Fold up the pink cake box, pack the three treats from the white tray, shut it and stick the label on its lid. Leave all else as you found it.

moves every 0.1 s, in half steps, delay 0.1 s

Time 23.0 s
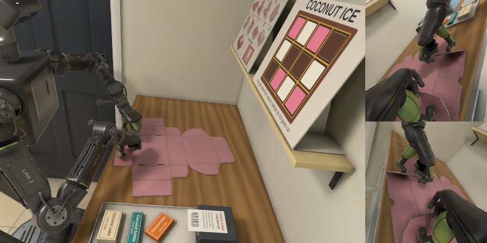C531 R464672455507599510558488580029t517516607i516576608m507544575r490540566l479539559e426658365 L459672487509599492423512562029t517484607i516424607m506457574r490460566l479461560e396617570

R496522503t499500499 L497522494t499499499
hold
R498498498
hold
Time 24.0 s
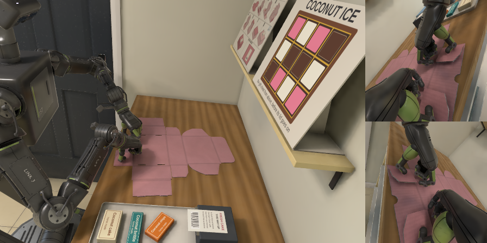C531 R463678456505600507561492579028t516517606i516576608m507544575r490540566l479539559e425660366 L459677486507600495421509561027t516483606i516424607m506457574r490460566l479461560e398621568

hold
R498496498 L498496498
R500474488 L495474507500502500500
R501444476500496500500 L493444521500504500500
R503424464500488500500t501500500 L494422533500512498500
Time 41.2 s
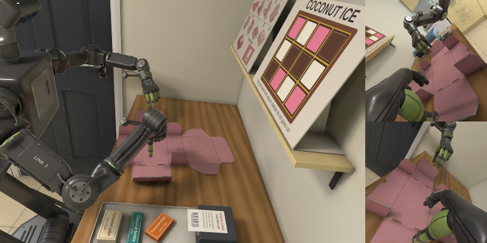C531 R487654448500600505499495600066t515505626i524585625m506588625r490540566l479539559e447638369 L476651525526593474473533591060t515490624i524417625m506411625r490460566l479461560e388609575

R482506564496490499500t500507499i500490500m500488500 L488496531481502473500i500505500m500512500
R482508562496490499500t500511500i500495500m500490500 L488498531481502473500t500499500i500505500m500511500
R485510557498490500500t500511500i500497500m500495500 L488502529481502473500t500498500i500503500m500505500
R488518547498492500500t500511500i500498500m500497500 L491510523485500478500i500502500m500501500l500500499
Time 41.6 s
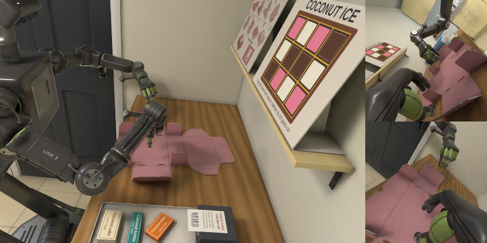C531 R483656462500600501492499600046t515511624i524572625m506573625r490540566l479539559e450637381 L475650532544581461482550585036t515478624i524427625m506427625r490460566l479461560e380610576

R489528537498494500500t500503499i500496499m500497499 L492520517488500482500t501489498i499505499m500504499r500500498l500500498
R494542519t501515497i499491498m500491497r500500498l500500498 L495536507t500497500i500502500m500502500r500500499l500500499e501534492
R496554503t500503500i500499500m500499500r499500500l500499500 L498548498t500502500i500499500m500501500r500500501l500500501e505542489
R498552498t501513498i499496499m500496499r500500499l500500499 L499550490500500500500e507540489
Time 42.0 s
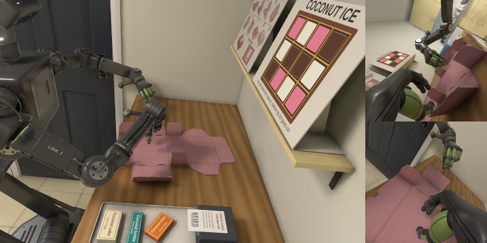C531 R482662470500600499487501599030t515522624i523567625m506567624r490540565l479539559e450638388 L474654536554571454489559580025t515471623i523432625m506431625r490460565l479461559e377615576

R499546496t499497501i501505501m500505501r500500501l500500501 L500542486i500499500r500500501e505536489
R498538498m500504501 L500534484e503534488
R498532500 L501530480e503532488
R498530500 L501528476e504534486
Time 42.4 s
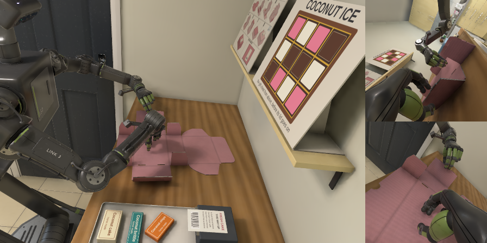C531 R482673470500600500487500599028t515526624i524569625m506569625r490540566l479539559e447643387 L474664534553571454490559580031t515476624i524430625m506430625r490460566l478461560e378623573

R498526498 L501524478e502532486
R499526496 L500514484
Rt500500501
L502500500
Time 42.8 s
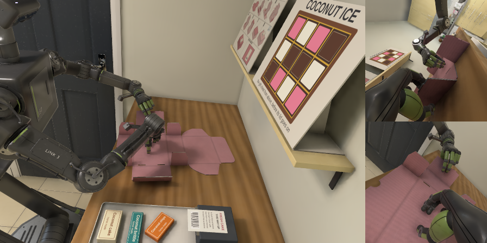C531 R481675470501600500487500599031t515523624i524569625m506570625r490540566l479539559e446643388 L474669530553571454490559580031t515476624i524430625m506430625r490460566l478461560e379629571

Rt500504500i499498500m500498500r500500499l500500499 L502500500
Rt500509499i499496500m500496499r500500497l500500497 Lt500496500i500504500m500505500
Rm500496499l501500497
Rr500500497 Lt500496500i500504500m500505500
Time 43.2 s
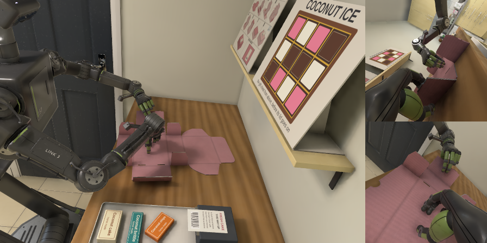C531 R481675471500600499487501599030t515523624i524569625m506568625r490540565l478539558e446643388 L474669530553571454490559580029t515476624i524431625m506431625r490460566l478461560e379629571

Rt500507499i500498499m500501500r500500497l501501498 Lt500497500i500504500m500505500
Rt500505499i500499499l500500498 Lt500497500i500504500m500505500
Rt500504500m500502501r500501498l500501498 Lt500497500i500504500m500505500
Rt500502500 Lt500497500i500504500m500505500
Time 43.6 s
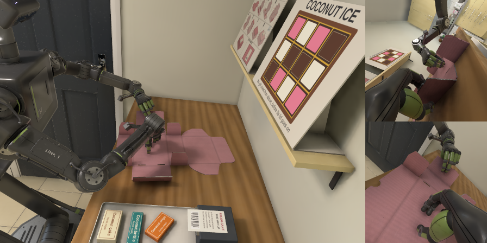C531 R482675470500600499487501599028t515524624i524568625m506567624r490540561l479540555e446643388 L474669530553571454490559580018t515471624i524437625m506438625r490460566l478461560e379629571

Rt500503500r500501500l500500501 Lt500497500i500504500m500505500
Rt500504500l500500501 Lt500497500i500505500m500505500
Lt500502500i500505500m500505500
Li500505500m500505500
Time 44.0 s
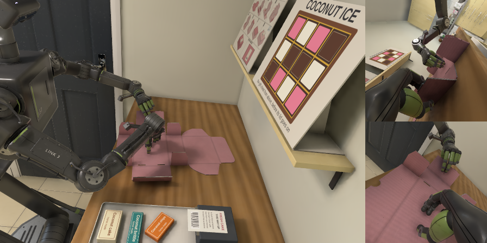C531 R482675470501600499487501599028t516524624i524568624m506567625r490541560l479540555e446643388 L474669530553571454490559580009t515467624i524442625m506445625r490460566l478461560e379629571

Rl500500499 Li500505500
Rr500501499 Lt500500501m501500500
Lt500493499i499502499m500502499r500500499l501500499
Lt500495500i500502500m500501500r500500499
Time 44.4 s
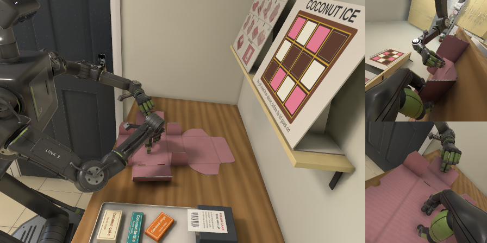C531 R482675470501600499487501599028t516524624i524568624m506567625r490541560l478540554e446643388 L474669530553571454490559580007t515470624i524448626m506449625r490460566l478461560e379629571

Lt500494500r499500500
L501496496504500501500t500498500m500501500
L504476486522500503500t501490497i499504498m500505497r500500498l500500499e495480509
L505456474540500505500t502483493i498507496m499509495r501500497l500500497e498456518
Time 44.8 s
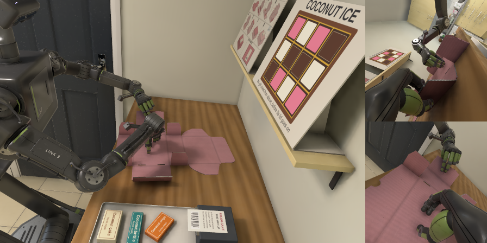C531 R482675470501600499487501599028t516524624i524568624m506567625r490542560l478540554e446643388 L474669530553572455489558581001t515465625i524449626m506449626r490460566l479461559e378628571

L506446467550500506500t502480492i497508496m499510494e506444519
L507446463550500506500t502480492i497509496m499511494r500500497l501499497
Rr500500501 L505450458550500506500t502481493r500500497
Ri500500501l501500501 L506454454550500506500m497511494l501499498
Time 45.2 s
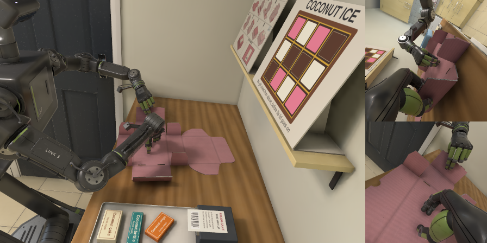C531 R482675470501600499487501599028t516524624i524568624m506567625r490542560l478540554e446643388 L475660524550585481488529595000t515463624i523450625m508450625r490460562l479461556e380619574

L506460450550500506500r500500497l500500498
Rt500503500 L507466448550498506500
Ri500501500 L509472445550498506500m497511494r500499497l500500498
Rt499502500i500502500m500501500r500499501l500500501 L510476441550498504500
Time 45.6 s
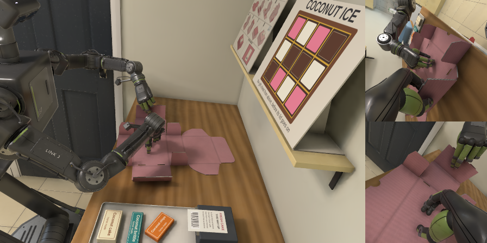C531 R482675470500600499487501599029t516524624i524567625m506568625r490542561l479540555e446643388 L476652516545588512488492599000t515463624i522450625m508451625r491460559l479460553e392615572

L510480441550498504500
Rr500499502l500499502 L509486447544498504500i499508497r499499499l500499499
Rt500503500i500501500 L504494486510498501500
Rt500505500i499500500m500499500r499500499l500500499 L498502532474500497500
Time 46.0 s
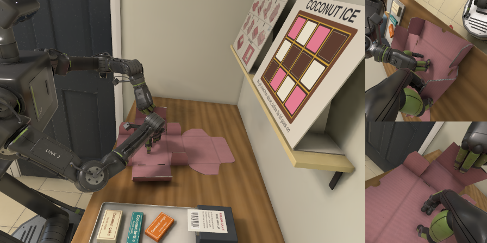C531 R482675470500600499487501599029t516524624i524568624m506568625r491541562l479540556e446643388 L478649505542580543489458590000t516463624i523450625m506451625r490459557l479459552e413614562

Rt500506500i499499500 L492510560454500494500r500499499l500499499
Rt500507499i500498500m500498499r500500497l501501498 L490514563450502494500
Rr500501497l501501498 L492520560450502496500
Rt500505499i500499500l500501498 L494520550456500494500
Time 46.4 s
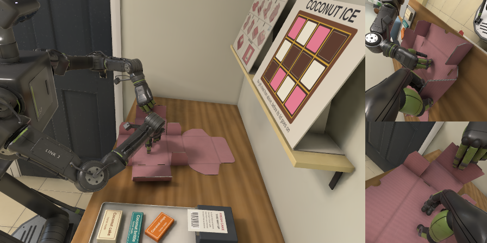C531 R482675470501600499487501599028t516524624i523568625m506567624r490541561l479540555e446643388 L477651513545587521488483598000t515463624i524450625m505451625r490458556l478458551e397615570

Rt500505500i500500501m500501501 L496512532472498496500
Rt499504500 L499504512
Rt500505500
Rt500504500i500501500r500500501l501499501
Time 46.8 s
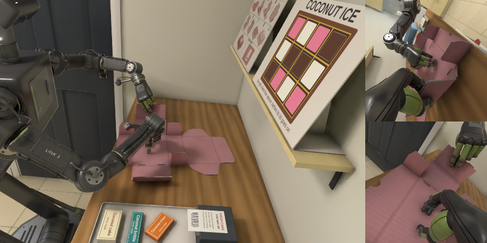C531 R482675470500600500487501599028t516524624i523567625m506568625r490541559l478541553e446643388 L476654519547588502487504599000t515463624i524450625m505451625r490458556l478458551e387615574

Rt499503500m500501500 Lt501480492r500499500
Rt499502500i500502500r500500502l501499502 L500498500
Rr500500502 L502498500
Rt499501500r500500502l500500502 L502498500
Rt500502500 L502498500
Rt500504500i500501500
Rt500506500i500499500m500499500r500500499l500500499
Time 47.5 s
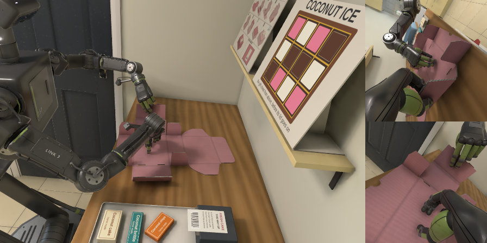C531 R482675470501600499487501599029t516524623i523567624m506568625r490541562l478540556e446643388 L476654519547588502487504599000t515463624i524450625m505451625r490457556l478458551e387615574

Rt500507500r500500498l500500498
R497512496r500500497 L501498506488500498500t500490496i499504498m500505497
R497488496t500505499i500499500l501501498 L500496516468500496500t499500500i500501500m500501500
R498456498t500502500i500501500m500501500r500501499 L499480524466500496500t500502500i500498500m500498500
R498422498t500494501i500503501m500503501r500499506l500499504 L496454520482500496500t500503500i500495500m500496500e483482508
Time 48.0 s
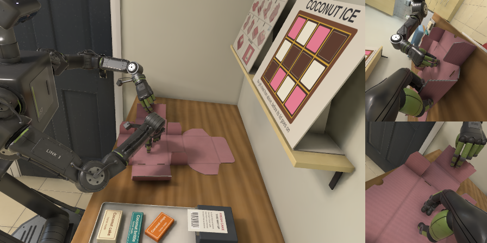C531 R482674470500600499487501599023t515529623i523567625m506567625r490541559l479541554e446643388 L476653522548587490487518597000t515465624i524450625m506450626r490457556l478458551e384616574

R498414488504500499500r500499506l500499505 L493440505498500500500t500509500i500486500m500485500r500501502l500501501
R501420474505500495500l500499504 L496442487503500506500t500515500i501481501m500480500r500500504l501503503
R506430454507502491500r500500502 L504456468506502513500t500511500i500486500m500485500r500501504l500501504
R510444435512502487500l500500501 L509472449512502520500t500505500r500503504l500501503
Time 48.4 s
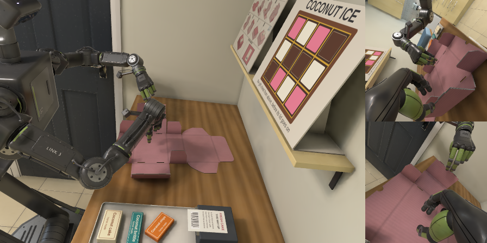C531 R482657467503600502487499599031t515523624i523570625m506570625r490540565l478539558e450638386 L476642522547588487487521597028t515477624i524434626m506433625r490457559l478460553e383612575

R513456417516502484500 L511484429515502524500t500498500r500502504l500501505
R512464403519502480500 L513494413517504528500r500502504
R512474393523504479500 L512506407514504530500r500500502l501500504
R512482391529504479500 L510516406513502528500r500500502
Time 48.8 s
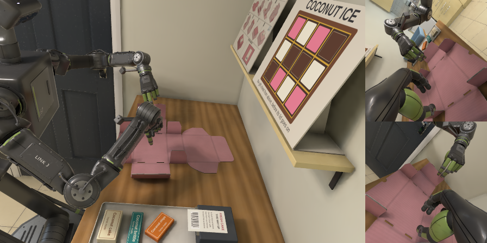C531 R486647449516598514488488599032t515523624i523570626m506570625r490540566l478539559e446638369 L478640507529596496487508599032t515477624i524430625m506429625r490460564l478461558e400613570

R512492389535506480500 L507526410509502525500e581500446
R512502389540508483500 L507536416505500523500r500500502
R510512390544508483500 L506548420501500520500
R509520394546508484500 L503556426500500518500
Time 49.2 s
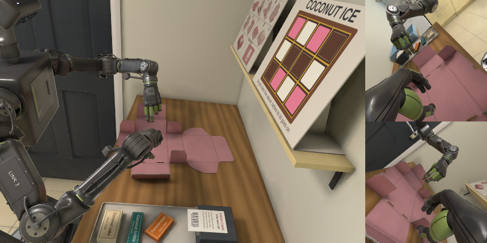C531 R489646426530587538490463592032t515523624i523570626m506570625r490540566l478539559e429645348 L480647488510600501487500599032t515477624i524430625m506429625r490460566l479461560e417614558

R509532410540508487500 L502562440498500514500
R506546440527506491500 L501564462497500508500
R501554476515504496500 L500564484498500504500
R498558498 L498566498
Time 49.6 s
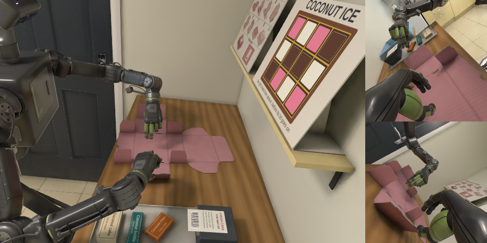C531 R491654410540572557490442581032t515523624i523570626m506570625r490540566l478539559e411653342 L480661477500600500487500599032t515477624i524430625m506429625r490460566l479461560e424621549

R498554512 L498560502
R496548520 L496550501
R495540524 L498542500
R495536526 L498538500
